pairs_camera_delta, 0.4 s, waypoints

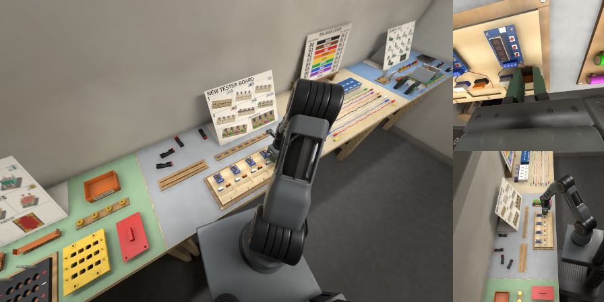R 245 35 857, 0 60 80, 86 -41 31, 18. Base. Head -19 53. Camera 746, 0 -61 -80

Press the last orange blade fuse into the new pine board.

position x=+0 y=+1 z=+1 rotation rx=+0.0 ry=-0.1 rz=+0.0 grip=+11
